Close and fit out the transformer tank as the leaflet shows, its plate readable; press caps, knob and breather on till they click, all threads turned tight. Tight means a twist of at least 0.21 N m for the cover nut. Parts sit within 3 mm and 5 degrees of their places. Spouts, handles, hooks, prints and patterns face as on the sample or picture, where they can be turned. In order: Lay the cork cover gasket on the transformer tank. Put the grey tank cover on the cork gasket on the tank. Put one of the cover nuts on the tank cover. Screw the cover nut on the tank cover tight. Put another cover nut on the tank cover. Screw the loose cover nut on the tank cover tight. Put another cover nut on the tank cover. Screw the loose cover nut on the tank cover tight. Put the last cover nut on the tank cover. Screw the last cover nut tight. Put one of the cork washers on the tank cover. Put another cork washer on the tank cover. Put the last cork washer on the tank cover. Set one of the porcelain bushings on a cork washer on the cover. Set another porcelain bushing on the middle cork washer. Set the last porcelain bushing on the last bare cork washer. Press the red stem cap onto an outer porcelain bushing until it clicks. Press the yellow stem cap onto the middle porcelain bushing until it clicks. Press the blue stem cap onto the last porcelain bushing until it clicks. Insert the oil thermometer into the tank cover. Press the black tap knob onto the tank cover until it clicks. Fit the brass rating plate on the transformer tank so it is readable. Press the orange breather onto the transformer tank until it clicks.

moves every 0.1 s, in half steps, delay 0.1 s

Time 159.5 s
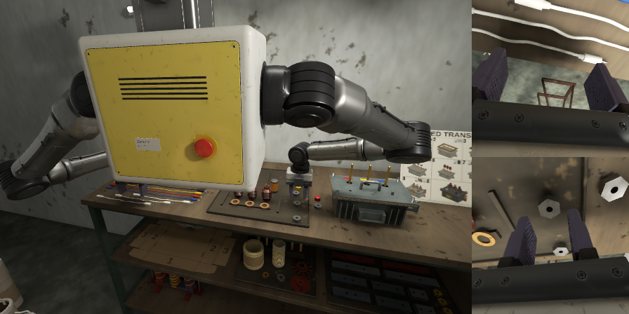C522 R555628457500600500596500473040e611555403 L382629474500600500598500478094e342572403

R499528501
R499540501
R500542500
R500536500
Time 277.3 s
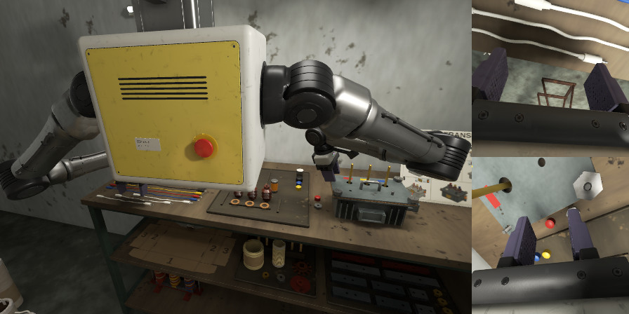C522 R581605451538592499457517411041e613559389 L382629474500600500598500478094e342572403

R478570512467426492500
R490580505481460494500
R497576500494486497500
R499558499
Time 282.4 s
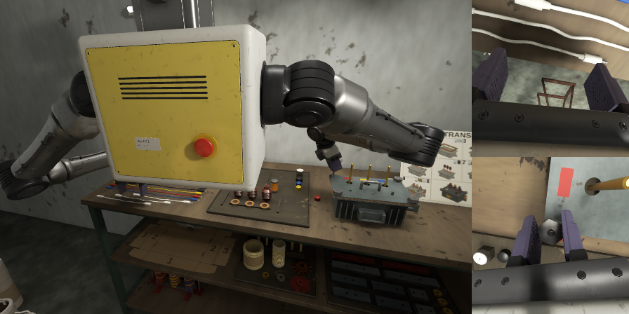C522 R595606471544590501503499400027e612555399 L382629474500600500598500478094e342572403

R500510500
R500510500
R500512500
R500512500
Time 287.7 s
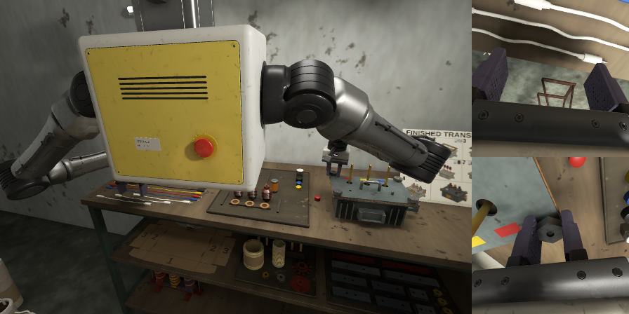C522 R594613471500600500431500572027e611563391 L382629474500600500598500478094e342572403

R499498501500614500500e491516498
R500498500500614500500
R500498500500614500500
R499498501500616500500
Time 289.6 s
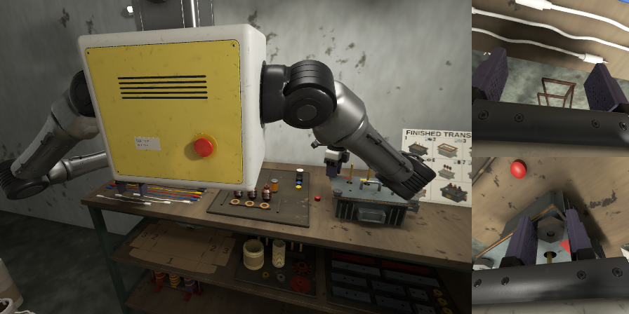C522 R594613471500600500541500591037e606570390 L382629474500600500598500478094e342572403

R500500500500384500500
R500500500500384500500
R500500500500384500500
R500500500499386501500
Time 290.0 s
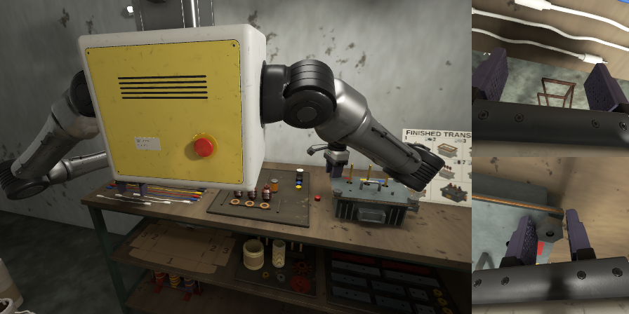C522 R594613471501600500467500594037e609565391 L382629474500600500598500478094e342572403

R500500500499386501500
R500500500500384500500
R500500500500384500500
R500500500500384500500
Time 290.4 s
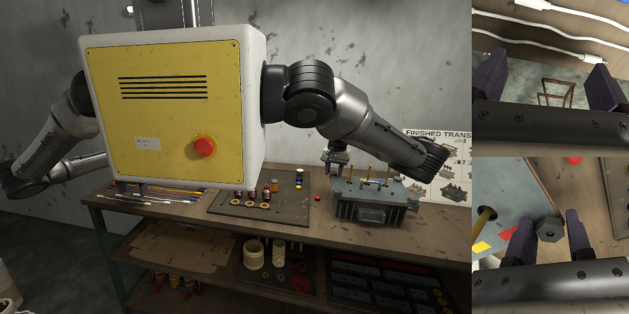C522 R594613471501600500403501526037e612560392 L382629474500600500598500478094e342572403

R500500500500386500500
R500500500500386500500
R500500500499384501500
R500498500500384500500
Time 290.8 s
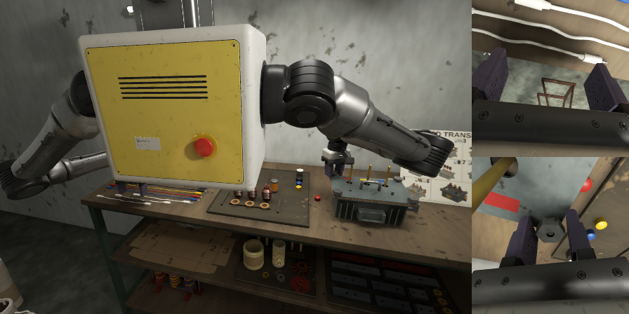C522 R594613471500600500412500453037e613557392 L382629474500600500598500478094e342572403

R500500500500384500500e510478504
R500500500500384500500
R501498501500386500500
R500500500500386500500
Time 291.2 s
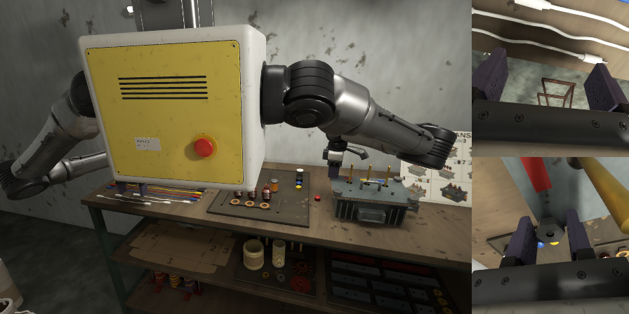C522 R594613471500600500479500402037e615553393 L382629474500600500598500478094e342572403

R500500500500384500500
R500500500500384500500
R500500500500386500500
R500500500500392500463
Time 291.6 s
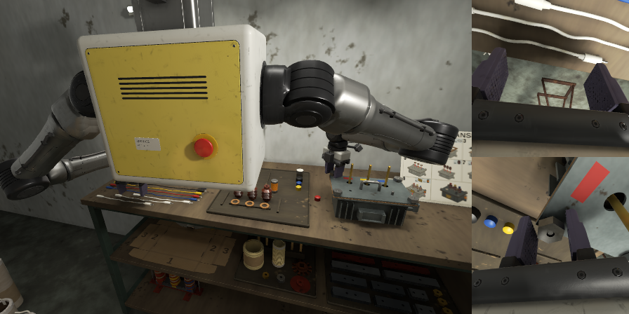C522 R594613471500600500561500421037e616551394 L382629474500600500598500478094e342572403

R500500500500426500500
R500500500500466500500
R500500500500490500500
hold
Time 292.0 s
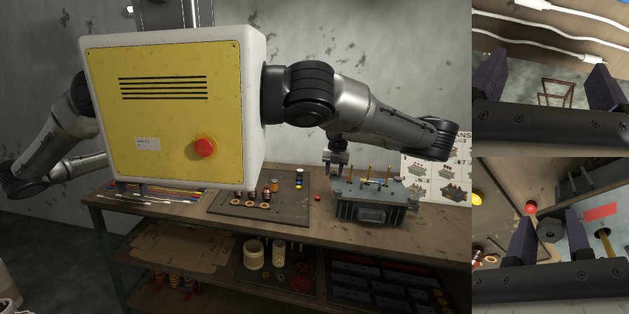C522 R594613471500600500590500456028e616550394 L382629474500600500598500478094e342572403

hold
hold
hold
R500500500500548500500
R500500500500596500500
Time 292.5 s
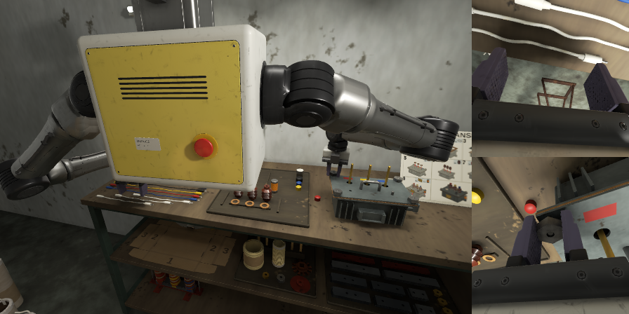C522 R594613471500600500588500452027e616550394 L382629474500600500598500478094e342572403

R500500500500612500500
R500500500500614500500
R500500500500616500500e497508497
R500500500500616500500
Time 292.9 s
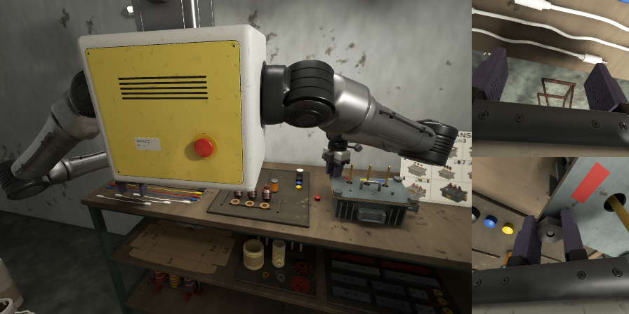C522 R594613471500600500523500403027e615553393 L382629474500600500598500478094e342572403

R500500500500614500500
R500500500500616500500
R500500500500616500500
R499500501500616500500
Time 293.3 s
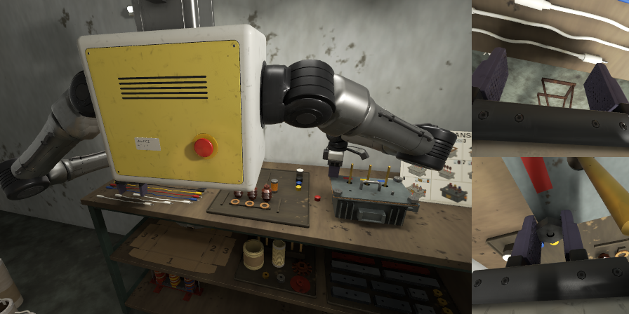C522 R594613471500600500441500420027e614556392 L382629474500600500598500478094e342572403

R499500501500616500500
R499498501500614500500
R500498500500616500500e496510496
R501498501500616500500
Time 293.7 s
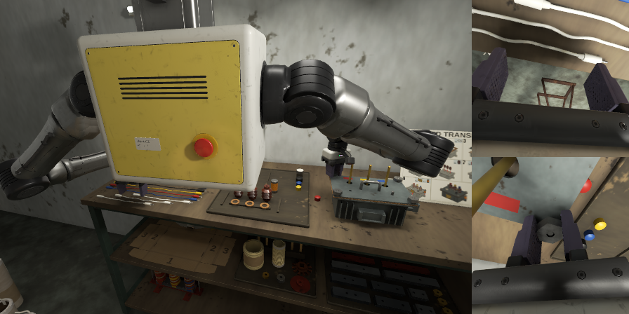C522 R594613471500600500400500504027e612559392 L382629474500600500598500478094e342572403

R501498501500614500500
R501498501500614500500
R501498501500616500500
R501498501500616500500
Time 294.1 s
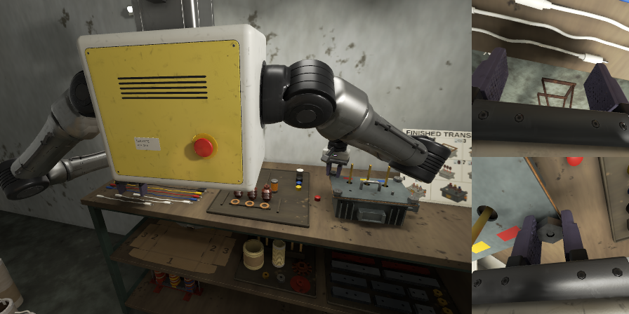C522 R594613471500600500429500571027e610563391 L382629474500600500598500478094e342572403

R501498501500616500500
R501498501500616500500
R501498501500616500500e487520499
R501498501500616500500
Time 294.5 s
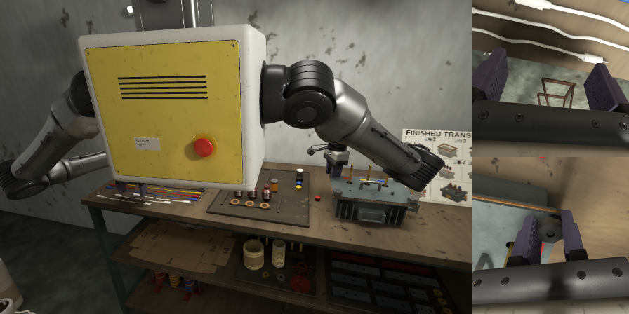C522 R594613471500600500520500598027e607568390 L382629474500600500598500478094e342572403

R501498501500614500500
R501498501500608500510
R501498499500572500500
R501498499500534500500
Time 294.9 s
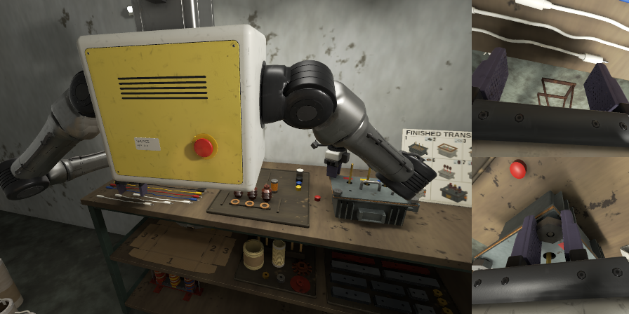C522 R594613471500600500578500563027e603574390 L382629474500600500598500478094e342572403

R500498500499512499500
hold
hold
R500500500
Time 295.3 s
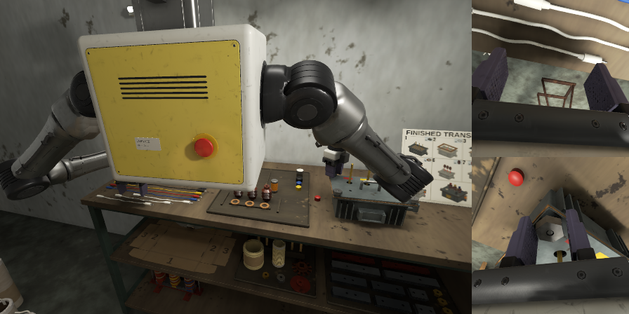C522 R594613471500600500583500555037e603574390 L382629474500600500598500478094e342572403

hold
hold
hold
R500500500500452500500
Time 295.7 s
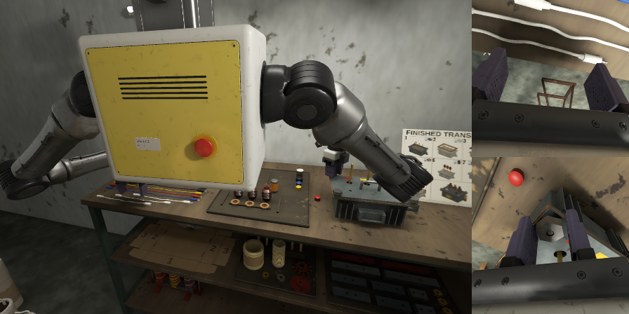C522 R594613471500600500583500556037e603574390 L382629474500600500598500478094e342572403

R500500500500404500500
R501500499500386500500
R500502500500386500500
R500502500499384501500
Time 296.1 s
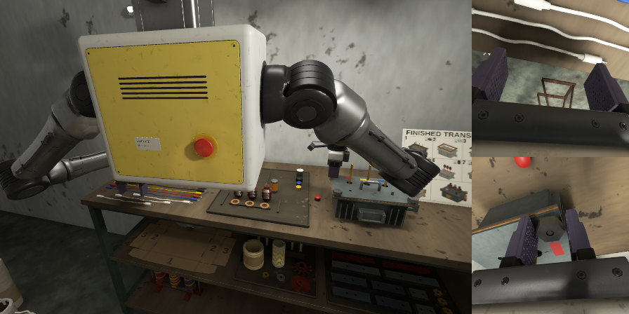C522 R594613471501600500520500598037e607569390 L382629474500600500598500478094e342572403

R500500500499384501500e520468505
R501500501500386500500
R500500500500384500500
R499500499499384501500
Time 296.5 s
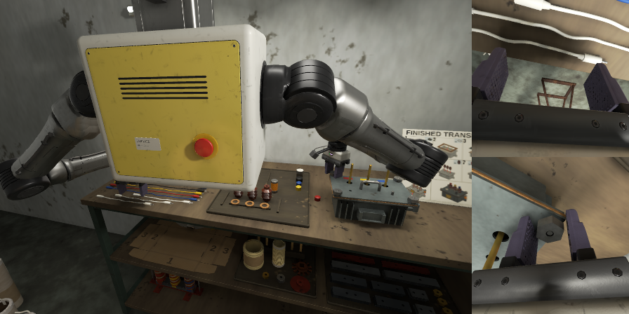C522 R594613471501600500438501579037e610563391 L382629474500600500598500478094e342572403

R500500500499386501500
R501498501500386500500
R500500500501384501500
R500500500501384501500
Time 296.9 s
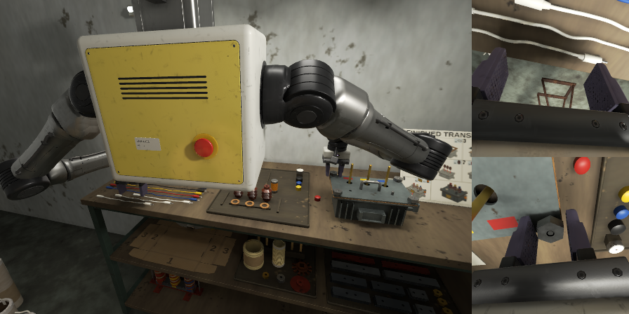C522 R594613471500600500400500493037e612559392 L382629474500600500598500478094e342572403

R500500500500386500500
R500498500500386500500
R500500500500384500500
R500500500500384500500
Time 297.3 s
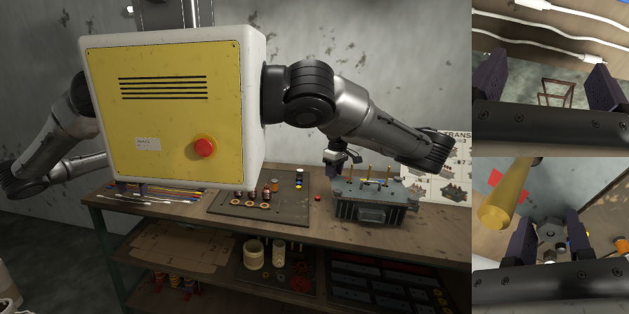C522 R594613471500600500432500427037e614556392 L382629474500600500598500478094e342572403

R500500500500386500500
R500500500500384500500
R500500500500384500500
R500500500500386500500
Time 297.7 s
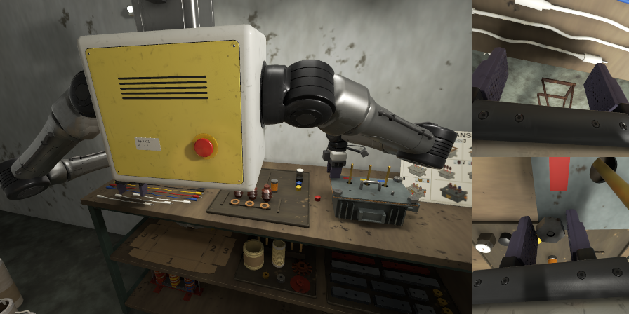C522 R594613471500600500512500401037e615553393 L382629474500600500598500478094e342572403

R500500500500386500500e507480504
R500500500500384500500
R500498500500392500463
R500500500500426500500
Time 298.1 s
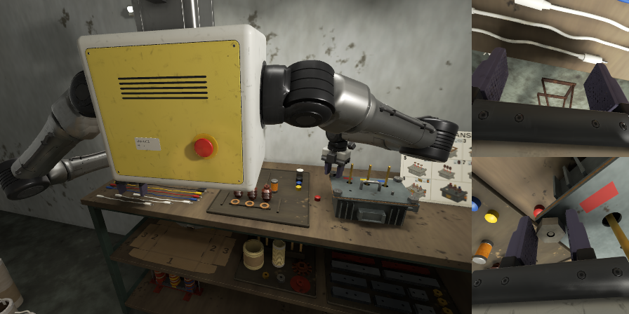C522 R594613471500600500582500442037e616550394 L382629474500600500598500478094e342572403

R500500500500466500500
R500500500500488500500
hold
hold
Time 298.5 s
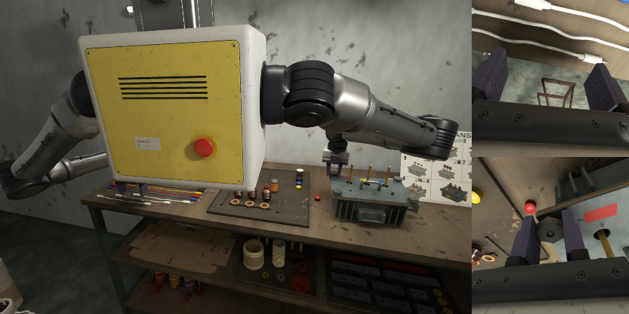C522 R594613471500600500590500456027e616549394 L382629474500600500598500478094e342572403

R500500500
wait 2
R500500500500548500500
R500500500500596500500
R500500500500614500500
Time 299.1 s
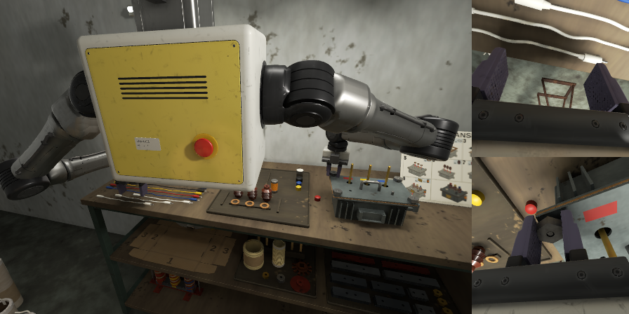C522 R594613471500600500570500428027e616550394 L382629474500600500598500478094e342572403

R500500500500616500500
R500500500500616500500
R500500500500616500500
R500500500500616500500
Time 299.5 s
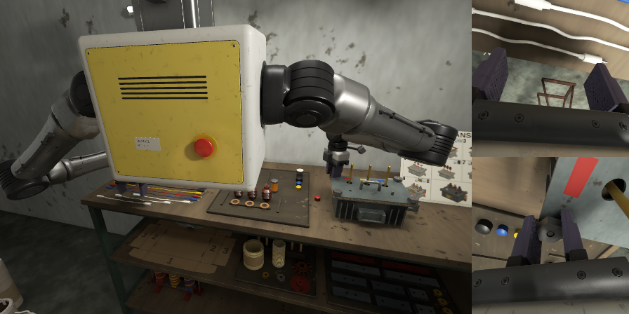C522 R594613471500600500502500400027e615553393 L382629474500600500598500478094e342572403

R500500500500616500500
R500500500500616500500
R500500500500616500500e496508499
R500500500500616500500
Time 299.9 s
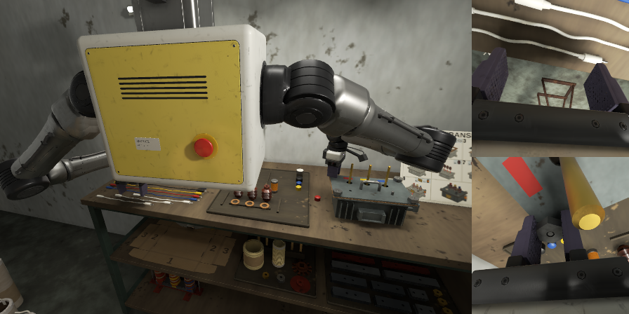C522 R594613471500600500425500434027e614556392 L382629474500600500598500478094e342572403

R500500500500616500500
R500500500500616500500
R501500501500616500500
R501498501500616500500
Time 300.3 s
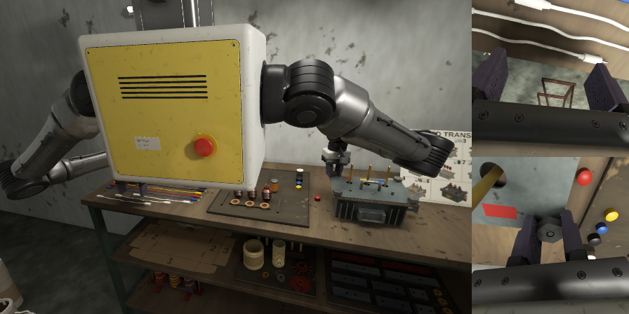C522 R594613471500600500403500525027e612560391 L382629474500600500598500478094e342572403

R501498501500616500500
R501498501500614500500
R501498501500614500500
R501498501500616500500e490518499
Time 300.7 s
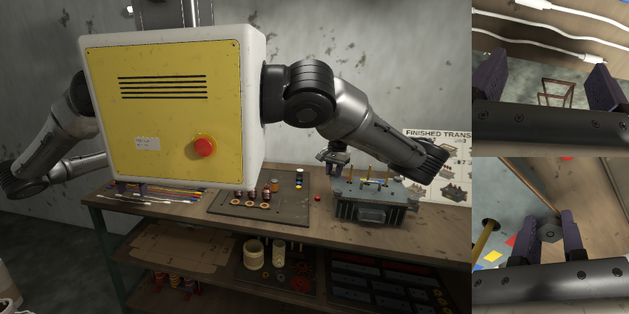C522 R594613471500600500456500590027e609564391 L382629474500600500598500478094e342572403

R501498501500616500500
R501498501500616500500
R501498501500616500500
R500498500500616500500
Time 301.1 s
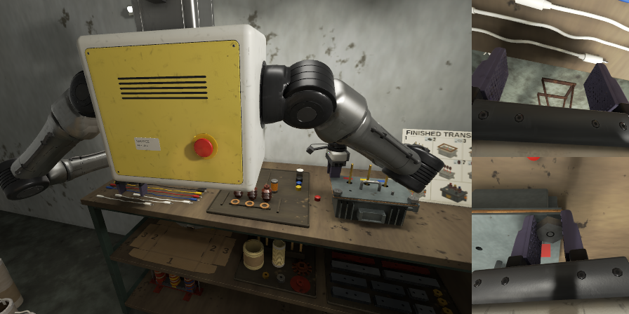C522 R594613471500600500530500595027e606570390 L382629474500600500598500478094e342572403

R500498500500608500510
R500498500500572500500
R500498500500534500500e497502500
R500498500500512500500
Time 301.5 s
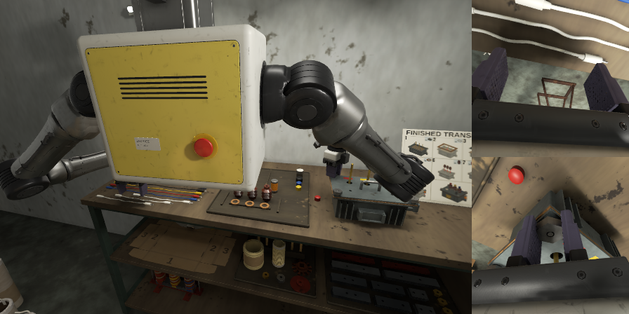C522 R594613471500600500582500558034e603573390 L382629474500600500598500478094e342572403

hold
hold
hold
hold
